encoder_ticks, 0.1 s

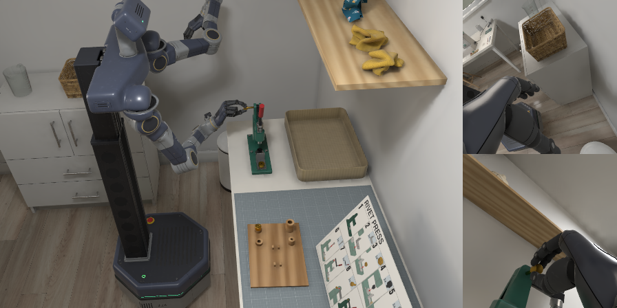R joints -35 28 -55 51 -107 -93 113, 458 150 206, 100 0 4, -4 0 100, 8, tips 15 34 124, 24 55 125, 6 59 126, -10 43 56, -22 41 51. L joints 39 87 65 44 -104 -108 102, 254 696 287, 5 13 -99, 98 17 7, 96, tips 15 12 123, 21 -106 124, 4 -106 125, -13 -107 122, -28 -104 102. Torso joints 622. Base. Camera 360 -1492 1359, 2 76 -65, 100 -5 -3
1655,2367,1427,2632,832,988,3336,8,15,34,124,24,55,125,6,59,126,-10,43,56,-22,41,51,2495,3040,2789,2549,862,821,3211,96,15,12,123,21,-106,124,4,-106,125,-13,-107,122,-28,-104,102,622,0,0,2048

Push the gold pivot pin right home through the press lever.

1655,2375,1429,2623,835,992,3343,0,17,52,117,22,47,122,5,47,121,-10,43,56,-21,41,51,2495,3040,2789,2549,862,821,3211,96,15,12,123,21,-106,124,4,-106,125,-13,-107,122,-28,-104,102,622,0,0,2048
